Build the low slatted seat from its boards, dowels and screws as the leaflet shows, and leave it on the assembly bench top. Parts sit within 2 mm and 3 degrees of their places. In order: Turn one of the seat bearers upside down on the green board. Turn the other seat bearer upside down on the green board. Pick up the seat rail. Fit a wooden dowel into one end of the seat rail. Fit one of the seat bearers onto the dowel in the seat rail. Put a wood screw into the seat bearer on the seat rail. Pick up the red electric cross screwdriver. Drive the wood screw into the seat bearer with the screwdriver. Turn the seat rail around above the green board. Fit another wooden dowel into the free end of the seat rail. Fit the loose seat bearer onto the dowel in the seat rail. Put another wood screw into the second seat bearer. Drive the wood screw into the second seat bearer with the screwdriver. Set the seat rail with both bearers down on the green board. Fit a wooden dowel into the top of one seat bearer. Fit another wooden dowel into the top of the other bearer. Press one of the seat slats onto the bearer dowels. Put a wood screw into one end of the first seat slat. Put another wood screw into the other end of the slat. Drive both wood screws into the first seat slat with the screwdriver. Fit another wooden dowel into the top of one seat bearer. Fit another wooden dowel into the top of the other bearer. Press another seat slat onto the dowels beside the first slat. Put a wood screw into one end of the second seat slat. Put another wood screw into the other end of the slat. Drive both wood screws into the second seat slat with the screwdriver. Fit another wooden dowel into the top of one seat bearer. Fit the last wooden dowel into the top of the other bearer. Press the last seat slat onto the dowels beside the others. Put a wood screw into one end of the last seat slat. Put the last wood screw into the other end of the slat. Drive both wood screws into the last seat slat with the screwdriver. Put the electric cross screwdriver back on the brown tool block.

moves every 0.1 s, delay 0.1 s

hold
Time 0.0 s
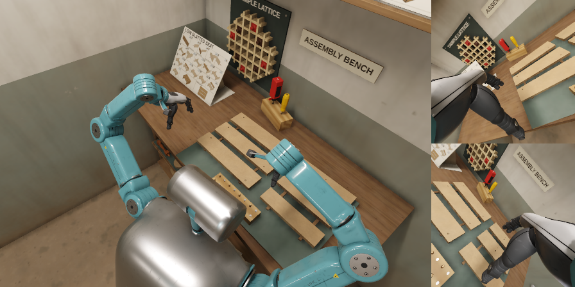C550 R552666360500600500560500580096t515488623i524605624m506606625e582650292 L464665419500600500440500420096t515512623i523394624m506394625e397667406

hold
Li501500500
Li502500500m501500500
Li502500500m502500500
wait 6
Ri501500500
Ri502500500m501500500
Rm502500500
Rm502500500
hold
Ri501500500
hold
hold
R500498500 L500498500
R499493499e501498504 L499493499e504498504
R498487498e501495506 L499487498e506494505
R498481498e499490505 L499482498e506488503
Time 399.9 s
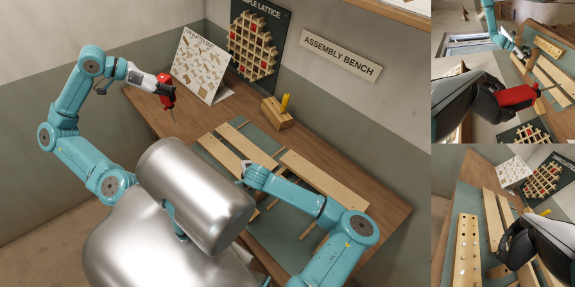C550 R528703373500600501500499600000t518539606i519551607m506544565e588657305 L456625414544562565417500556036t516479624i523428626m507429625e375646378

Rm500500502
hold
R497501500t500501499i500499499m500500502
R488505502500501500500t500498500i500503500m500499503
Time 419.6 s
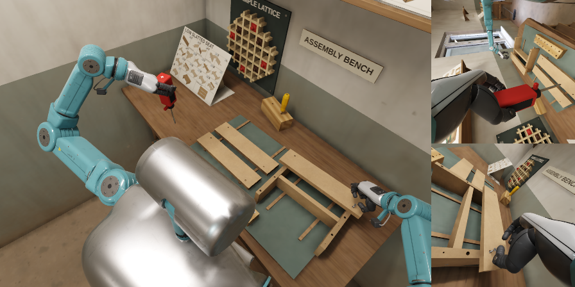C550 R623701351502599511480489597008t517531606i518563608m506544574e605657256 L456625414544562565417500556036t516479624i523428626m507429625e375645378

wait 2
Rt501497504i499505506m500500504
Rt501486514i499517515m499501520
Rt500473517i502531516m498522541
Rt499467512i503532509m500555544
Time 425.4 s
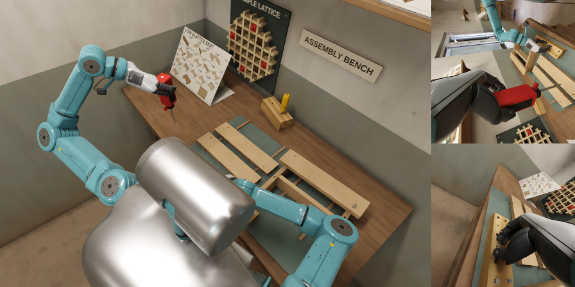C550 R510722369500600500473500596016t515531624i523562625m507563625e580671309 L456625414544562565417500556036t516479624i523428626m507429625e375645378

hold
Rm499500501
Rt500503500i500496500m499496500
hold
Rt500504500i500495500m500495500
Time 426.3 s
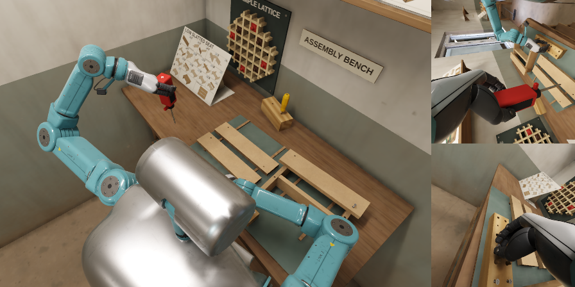C550 R510722369500600500473500596005t515536624i524556626m506556625e580671309 L456625414544562565417500556036t516479624i523428626m507429625e375645378

Rt500499500i500496500
Rt500502499i500499499m500501500
hold
Rt500505499i499498499m500499500
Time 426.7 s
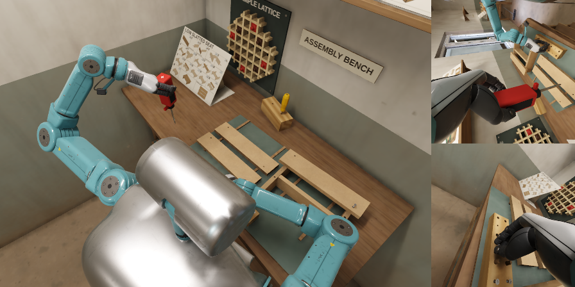C550 R510722369500600500473500596001t515536624i524553626m506553625e580671309 L456625414544562565417500556036t516479624i523428626m507429625e375645378

Rt500504500
hold
Rt501503499
hold
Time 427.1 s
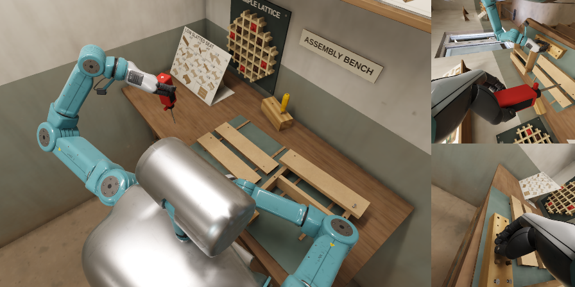C550 R510722369500600500473500596000t515538625i524553626m506553625e580671309 L456625414544562565417500556036t516479624i523428626m507429625e375645378

hold
hold
R500500500
R500498500
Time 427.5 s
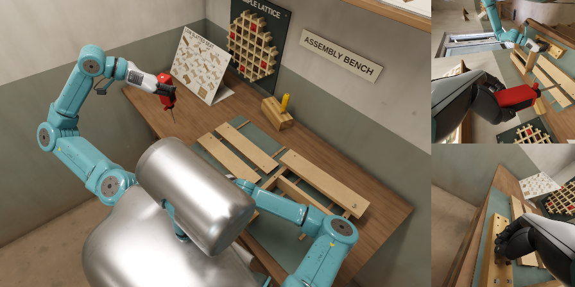C550 R510722369500600500473500596000t515538624i524552626m506552625e580671309 L456625414544562565417500556036t516479624i523428626m507429625e375645378

R500496500
R500493500
R500491500
R500489500
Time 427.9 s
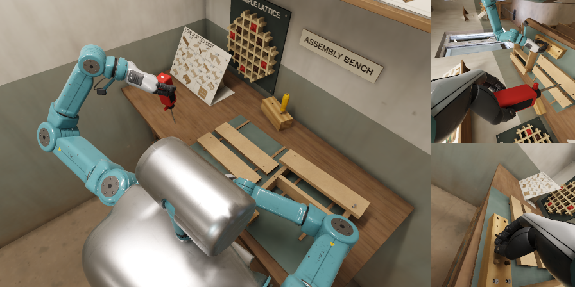C550 R510721369500600500473500596000t515538624i524552626m506552625e581670309 L456625414544562565417500556036t516479624i523428626m507429625e375645378

R500487500
R500486500
R500485500
R500485500e502488503
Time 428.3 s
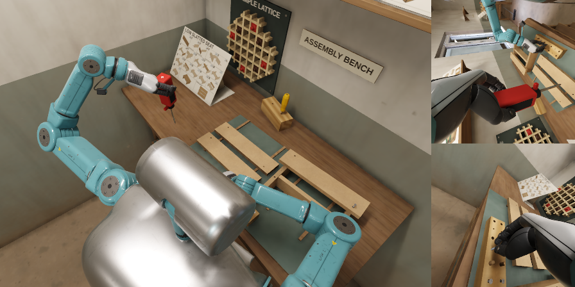C550 R510716369500600500473500596000t515538624i524552626m506552625e581668310 L456625414544562565417500556036t516479624i523428626m507429625e375645378

R500487500
R500491500
R500495500
hold
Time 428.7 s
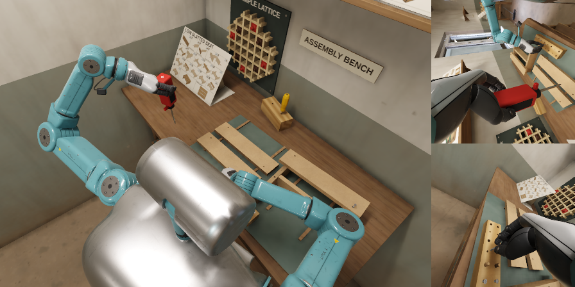C550 R510711369500600500473500596000t515538624i524552626m506552625e581664311 L456625414544562565417500556036t516479624i523428626m507429625e375646378

hold
hold
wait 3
R505486503
R513472507
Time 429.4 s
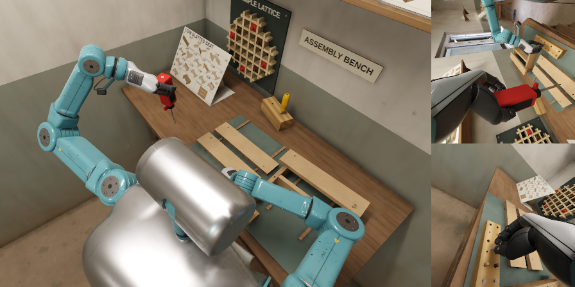C550 R510710369500600499473501596000t515538624i524552626m506552625e581664311 L456625414544562565417500556036t516479624i523428626m507429625e375646378

R526465514500501500500
R537467519
R546469525500502500500
R551473528
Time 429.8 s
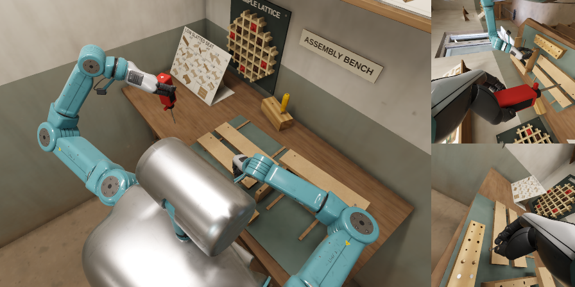C550 R522696376500600500474500597000t515538624i524552626m506552625e586656308 L456625414544562565417500556036t516479624i523428626m507429625e375646378

R554477529e509486490
R556482530501501500500e506488493
R557486531501502500500
R557490531
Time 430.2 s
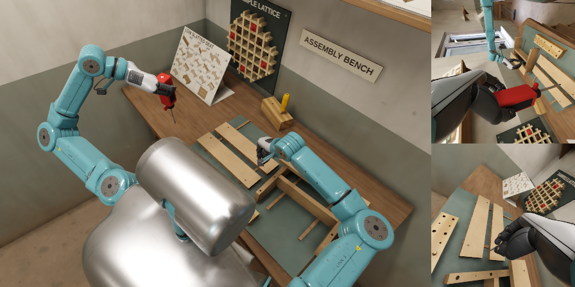C550 R545687388500600500476500597000t515538624i524552626m506552625e589650304 L456625414544562565417500556036t516479624i523428626m507429625e375645378

R556495530500502499500
R555499529
R550505527501502499500
R543510524
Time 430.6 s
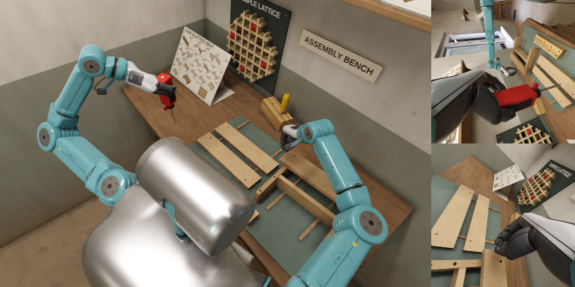C550 R568685401500600499478501598000t515538624i524552626m506552625e587650307 L456625414544562565417500556036t516479624i523428626m507429625e374645378

R533516518
R524520513500501499500
R513520507
R505517503
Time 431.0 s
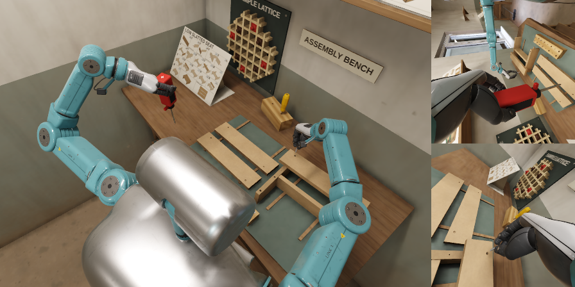C550 R581692408500600500480500598000t515538624i524552626m506552625e580651314 L456625414544562565417500556036t516479624i523428626m507429625e375645378

R501511500
hold
R500500500
hold
hold
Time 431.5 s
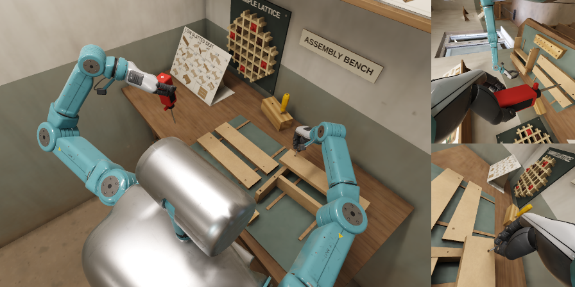C550 R582696408500600500480500598000t515538624i524552626m506552625e579654315 L456625414544562565417500556036t516479624i523428626m507429625e375645378

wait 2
R501502500502500501500
R501505500503500502500
R501506499504500502500
R501505500503500502500
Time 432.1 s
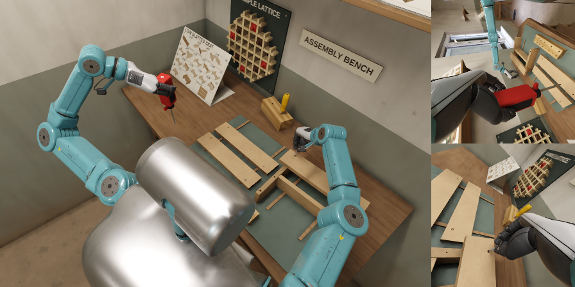C550 R582697408499600503480497598000t515538624i524552626m506552625e580655314 L456625414544562565417500556036t516479624i523428626m507429625e375645378

R501503500502500501500
hold
hold
hold
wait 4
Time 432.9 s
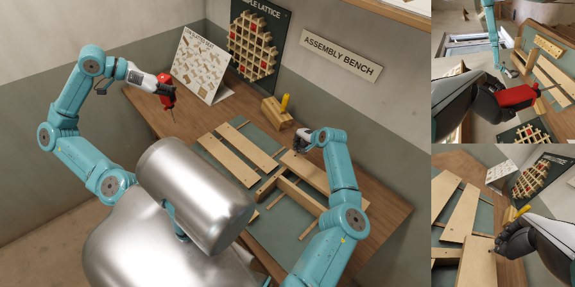C550 R582698408498600505480494598000t515538624i524552626m506552625e582657312 L456625414544562565417500556036t516479624i523428626m507429625e375645378

R500501500
R500503500
R500505500
R500505499
R501505499
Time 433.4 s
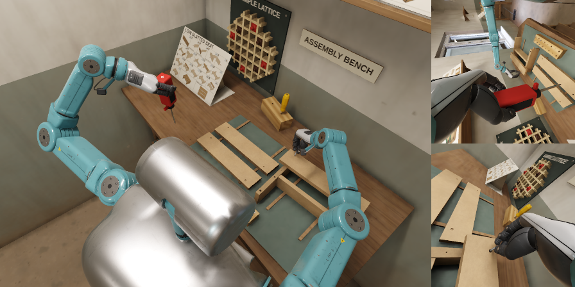C550 R582699409497600505480494598000t515538624i524552626m506552625e581657312 L456625414544562565417500556036t516479624i523428626m507429625e375645378

R501505499
R500505500
R500505500
R500505500
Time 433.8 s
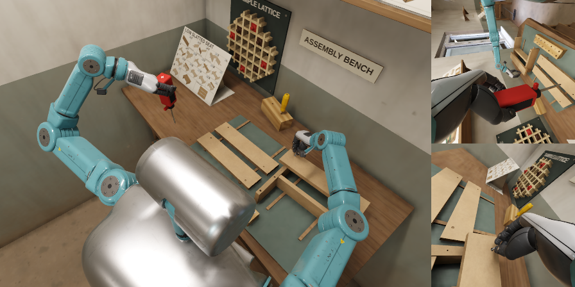C550 R582702408497600505480494598000t515538624i524552626m506552625e581659312 L456625414544562565417500556036t516479624i523428626m507429625e375645378

hold
hold
hold
hold
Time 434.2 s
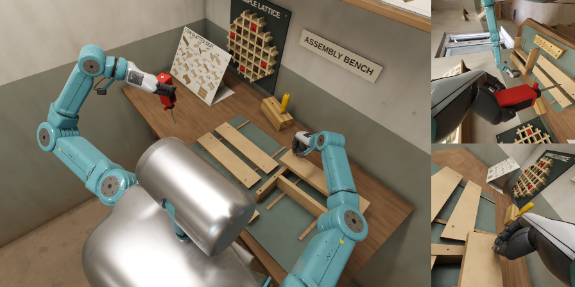C550 R582703408498600505480494598000t515538624i524552626m506552625e581659312 L456625414544562565417500556036t516479624i523428626m507429625e375645378

hold
hold
hold
hold
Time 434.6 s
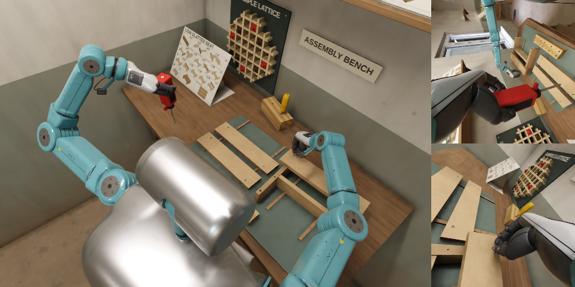C550 R582703408498600505480494598000t515538624i524552626m506552625e581659312 L456625414544562565417500556036t516479624i523428626m507429625e375645378

hold
hold
hold
hold
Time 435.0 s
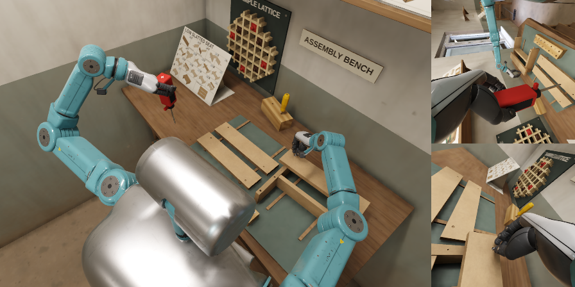C550 R582703408498600505480494598000t515538624i524552626m506552625e581659312 L456625414544562565417500556036t516479624i523428626m507429625e375645378

hold
hold
hold
hold
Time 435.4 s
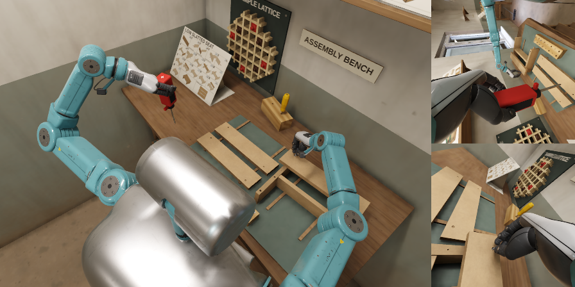C550 R582703408498600505480494598000t515538624i524552626m506552625e581659312 L456625414544562565417500556036t516479624i523428626m507429625e375645378

hold
hold
Rm500500499
Rt500499500i500502500m500503500
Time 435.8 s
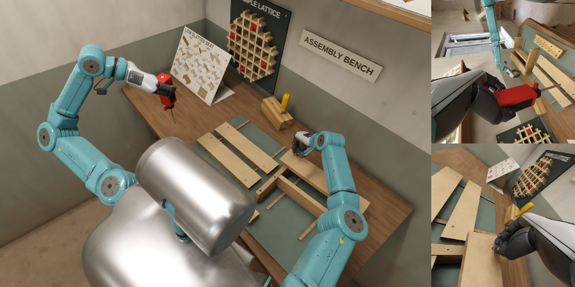C550 R582703408498600505480494598000t515538624i524552626m506553625e581659312 L456625414544562565417500556036t516479624i523428626m507429625e375645378

Rt500495500i500508500m500508500
Rt500493500i501510500m500509500
Ri500508500
hold
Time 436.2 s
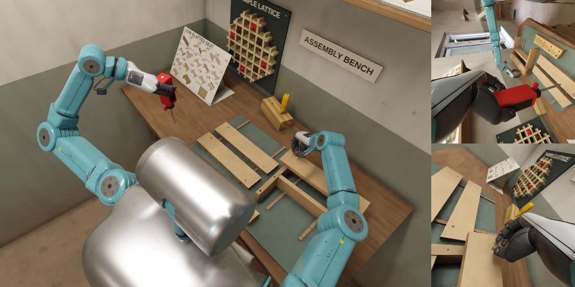C550 R582703408498600505480494598013t515533624i524561626m506561625e581659312 L456625414544562565417500556036t516479624i523428626m507429625e375645378

hold
hold
hold
R500499500
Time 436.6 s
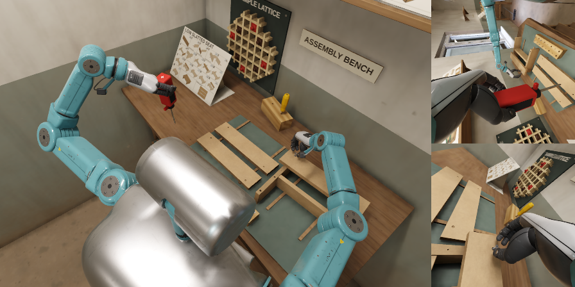C550 R582703408498600505480494598017t515531624i524563626m506562625e581659312 L456625414544562565417500556036t516479624i523428626m507429625e375645378

R500497500 L505500499
R500493500 L518501497500501501500
R500489499e503491499 L533503495499502501500
R501483499 L545504494499502501500
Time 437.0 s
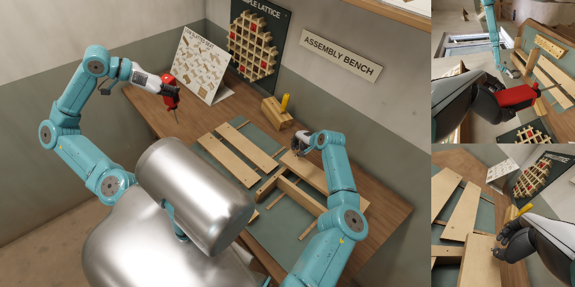C550 R582701408497600505480494598017t515531624i524563626m506562625e581659312 L461626414544562564418500557036t516479624i523428626m507429625e376645379

R503478496500499500500 L551505492499502502500
R507477486500496500500 L556505491499502502500
R513478474500493500500 L559506491499503501500
R519480461500492500500 L560507491498503501500
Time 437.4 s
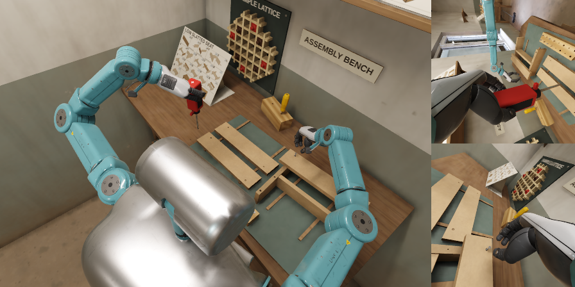C550 R584692405498600505476494597017t515531624i524563626m506562625e584654310 L483628411545565562420499559036t516479624i523428626m507429625e386638389

R523483453500491500500 L560507491498503502500e544483524
R526489447499491501500 L559508491499503502500e545482520
R528495444499491501500 L559508491499503501500
R529501442499491501500 L559509491499503501500
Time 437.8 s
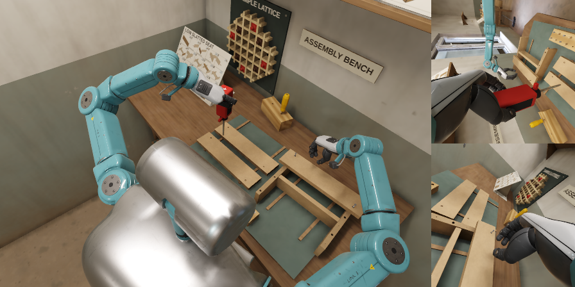C550 R594686385497600505465494593017t515531624i524563626m506562625e596654294 L508632407545568558422498563036t516479624i523428626m507429625e404631400

R529506443498492501500e516505454 L559511491499504501500
R530510444498493500500e513503456 L559511491499504501500
R530514445498494500500e509505457 L558512491499503500500
R530518447498495500500e506506460 L557512490499503500500
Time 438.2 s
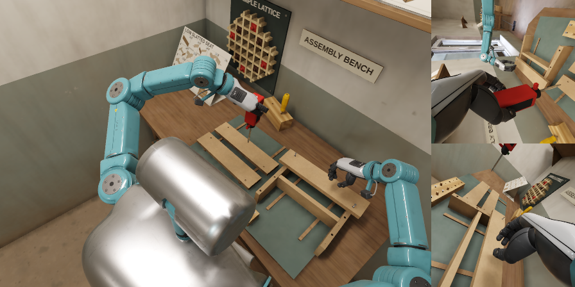C550 R606689361497600503455495589017t515531624i524563626m506562625e603656275 L533637403547570554426498567036t516479624i523428626m507429625e426628405

R529520450498495499500 L557513490499503500500
R528522456498496499500 L557514490500503500500e553501494
R525522463498497498500 L558513488500503500500e552499489
R522521469 L557513487500503499500e552501486
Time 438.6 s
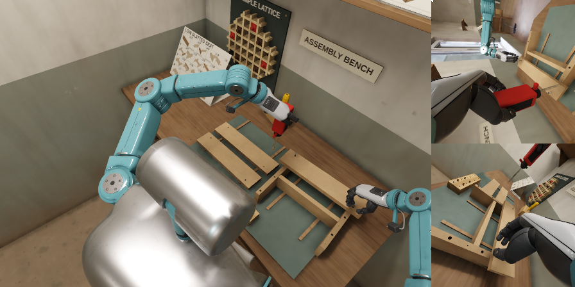C550 R618697342498600501449498586017t515531624i524563626m506562625e605659260 L557643399548571551429498570036t516479624i523428626m507429625e448628404

R517517478499499498500 L557513486501503499500e551504483
R509508489 L556512486501502498500e552506478
L553512486e548507475
L549509487501501498500e544506472
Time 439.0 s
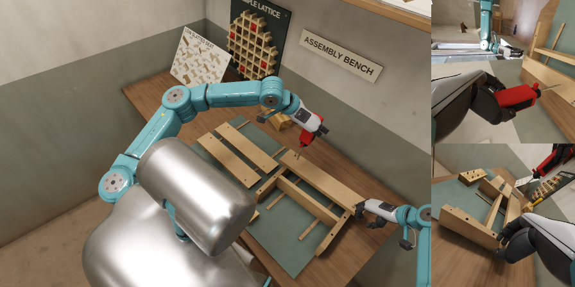C550 R624703334500600500448500585017t515531624i524563626m506562625e604660254 L581649392551571549432498573036t516479624i523428626m507429625e470629397

R500500500 L544508488
L538505489502501499500e535502468
L528505491e527500472
L515501497501500499500e512499485
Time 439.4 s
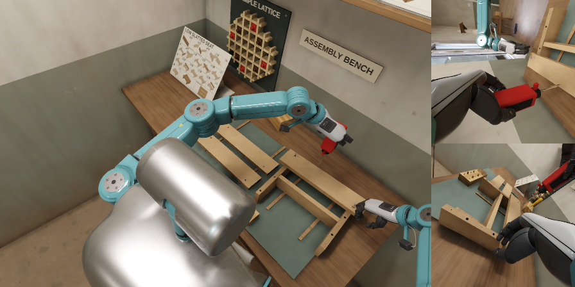C550 R624702334500600500448500585017t515531624i524563626m506562625e604660254 L599653387552570549433498574036t516479624i523428626m507429625e488632384

L504499501e503499496
Le500498500
hold
hold
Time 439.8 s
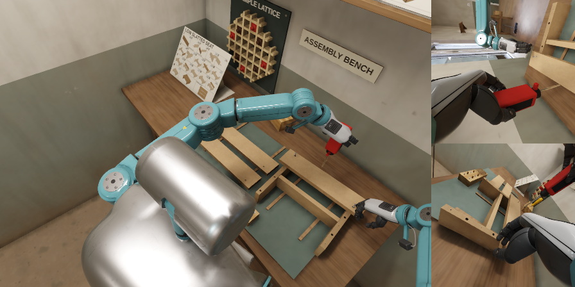C550 R624702334500600500448500585017t515531624i524563626m506562625e604660254 L601653387552569550432498574036t516479624i523428626m507429625e492631380

hold
L500499500
B500500497
B500500485
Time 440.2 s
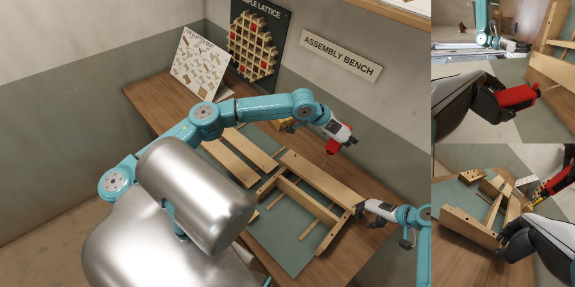C550 R624703334500600500448500585017t515531624i524563626m506562625e604660254 L601653387552569550432498574036t516479624i523428626m507429625e492631380

B500500467
B500500451
B501500442
B501501442
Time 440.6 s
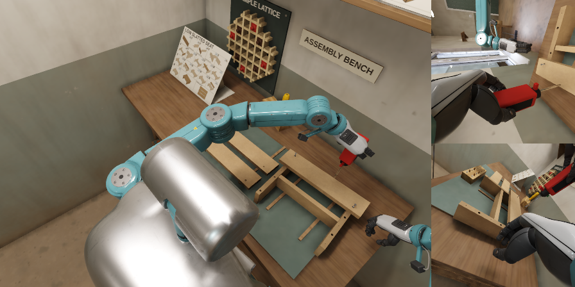C550 R629703317500600500458500591017t515531624i524563626m506562625e601660242 L612653372558569544441498581036t516479624i523428626m507429625e500631378

B500501449
B500500462
B500500481
hold
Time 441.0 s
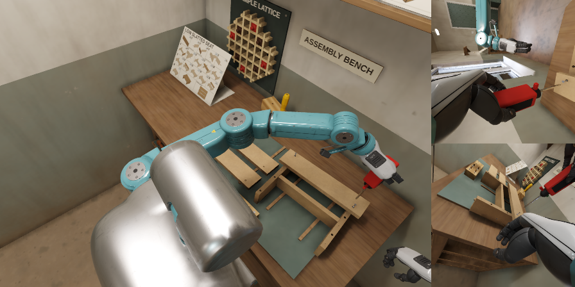C550 R632702295500600500471500596017t515531624i524563626m506562625e593660223 L623653352563569535453498588036t516479624i523428626m507429625e514631373

hold
hold
hold
hold
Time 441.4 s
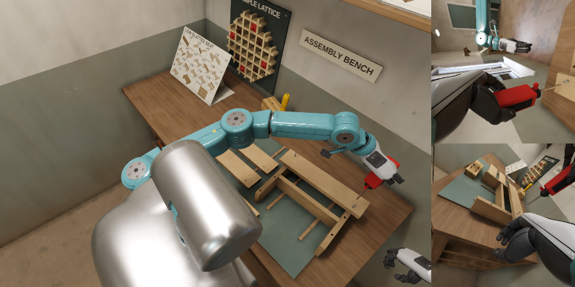C550 R632703295500600500471500596017t515531624i524563626m506562625e593660223 L623653352563569535453498588036t516479624i523428626m507429625e515631373

hold
hold
L501506498
L503512497
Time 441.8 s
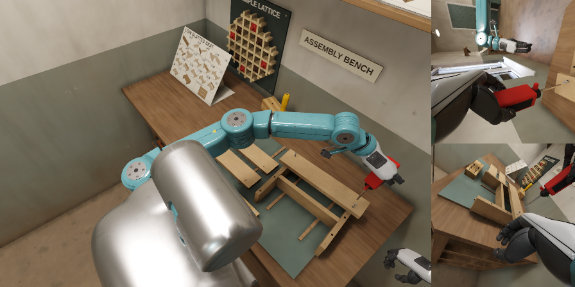C550 R632703295500600500471500596017t515531624i524563626m506562625e593660223 L623653352563569535453498588036t516479624i523428626m507429625e515631373

L503515497
L502512498
hold
L500502499
